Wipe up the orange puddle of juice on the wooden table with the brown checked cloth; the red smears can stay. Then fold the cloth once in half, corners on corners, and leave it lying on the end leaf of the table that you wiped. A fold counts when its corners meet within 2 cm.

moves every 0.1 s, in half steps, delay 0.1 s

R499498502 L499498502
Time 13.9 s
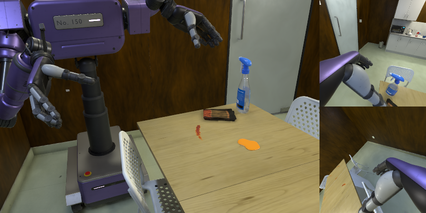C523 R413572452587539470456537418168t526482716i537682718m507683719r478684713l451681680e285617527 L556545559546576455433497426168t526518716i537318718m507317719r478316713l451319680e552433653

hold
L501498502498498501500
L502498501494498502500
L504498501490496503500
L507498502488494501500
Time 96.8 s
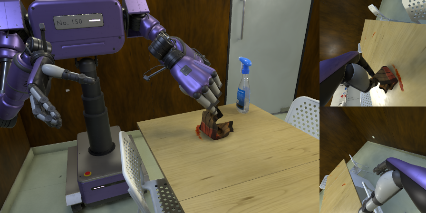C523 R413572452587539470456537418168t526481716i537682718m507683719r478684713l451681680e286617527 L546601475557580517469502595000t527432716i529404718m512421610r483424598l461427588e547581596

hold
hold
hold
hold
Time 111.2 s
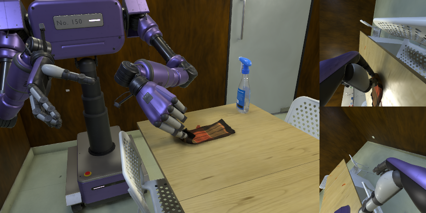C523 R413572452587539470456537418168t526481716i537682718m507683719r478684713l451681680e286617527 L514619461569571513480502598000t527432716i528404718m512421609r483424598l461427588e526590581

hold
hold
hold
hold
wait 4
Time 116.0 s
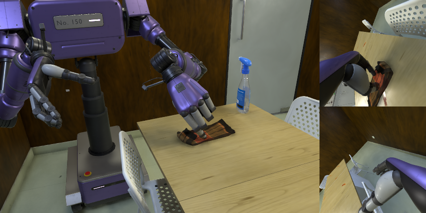C523 R413572453587539470456537418168t526481716i537682718m507683719r478684713l451681680e286617527 L533621467549587505486502599017t526449718i533388720m507424630r483430616l463432604e543591602

L458498489i498499500m501500500
L458498489i497499500m502500500
L459498488m502500500
L458498489i498500500m502500500
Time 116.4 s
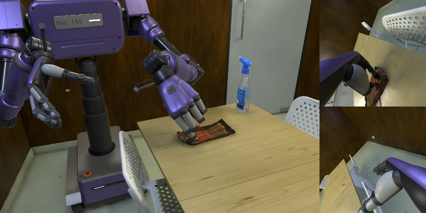C523 R413572452587539470455537418168t526481716i537682718m507683719r478684713l451681680e286617527 L524621464550587505486502599017t526449718i532387720m507424630r483430616l463432604e538593597

L458498489i497499500
L458498489t500496499i497501499m501500499r500500499
L459498488t501492498i499505498m501500495r500500495l500499496e473500468
L458500489m501501494l501499495e473498468
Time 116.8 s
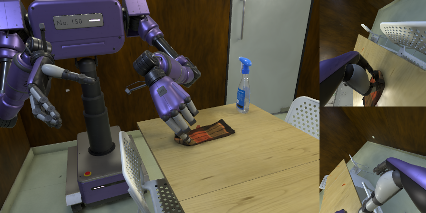C523 R413572452587539470455537418168t526481716i537682718m507683719r478684713l451681680e286617527 L516621461550587505486502599017t526448718i529387720m510424630r483430616l463432604e532594591

L458500489t501494499i500505499m501500494r500500495
L458498489t500496499i499504499m501500494r500500495l501499496
L458498489t500498500i499502500m501500494r500499495l501499496
L457498487i499500500m500500495r500499495l501499496
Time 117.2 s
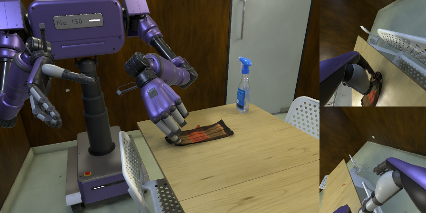C523 R413572452587539470455537418168t526481716i537682718m507683719r478684713l451681680e286617527 L507622458550586506486502599005t527440716i528394718m511424622r483430609l463430599e527594586

L462486490t500502501i499497501m500500495r500499495l500499496
L478448496i499497501m500499495r499499496l500499496
L501416502t500503501i499497501m500499498r499498498l500500499
L527408507t499508501i499495501m499499509r499499508l500501507e518460476
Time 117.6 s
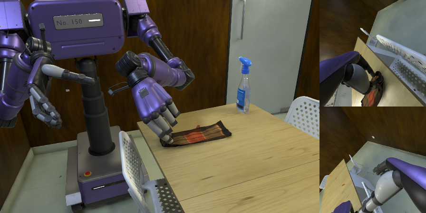C523 R413572452587539470455537418168t526481716i537682718m507683719r478684713l451681680e286617527 L499618456550586505486502599006t527440716i528393718m512423615r483429603l463429593e522593581

L551422513m499501513l501503510
L573438517m499499508r500500507l500501506
L571454518m500500504r500500504l500500503
L543474513m500500504r500500503l500500503
